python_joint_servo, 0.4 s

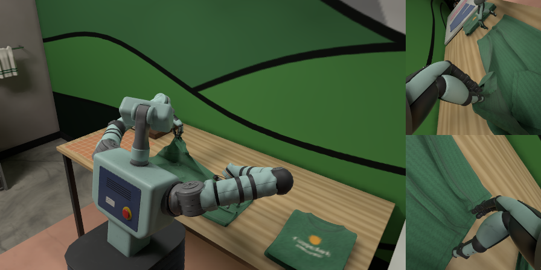R joints 99 70 -101 127 -137 73 -113, 439 -181 63, -27 0 -96, 96 0 -27, 70, tips 12 -2 104, 18 81 105, 3 80 105. L joints 68 64 -30 75 141 -108 -18, 568 290 205, 0 -2 -100, -21 98 -2, 0, tips 12 -31 106, 16 -42 105, 6 -43 107. Torso joints 199. Base. Camera -587 -801 1020, 70 55 -45, 63 -78 3
right.servo_j([1.734, 1.225, -1.756, 2.221, -2.393, 1.271, -1.972])
right.gripper.move(0.070)
right.move_thumb(0.012, -0.002, 0.104)
right.move_index(0.018, 0.081, 0.105)
right.move_middle(0.003, 0.080, 0.105)
left.servo_j([1.186, 1.117, -0.524, 1.316, 2.464, -1.877, -0.320])
left.gripper.move(0.000)
left.move_thumb(0.012, -0.031, 0.106)
left.move_index(0.016, -0.042, 0.105)
left.move_middle(0.006, -0.043, 0.107)
torso.move(0.199)
base.move(0.000, 0.000, 0.000)

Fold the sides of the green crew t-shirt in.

right.servo_j([1.735, 1.226, -1.756, 2.222, -2.393, 1.272, -1.971])
right.move_thumb(0.013, -0.001, 0.104)
right.move_middle(0.004, 0.080, 0.105)
left.servo_j([1.222, 1.086, -0.536, 1.250, 2.449, -1.894, -0.338])
left.move_thumb(0.014, -0.052, 0.097)
left.move_index(0.016, -0.030, 0.100)
left.move_middle(0.004, -0.034, 0.102)
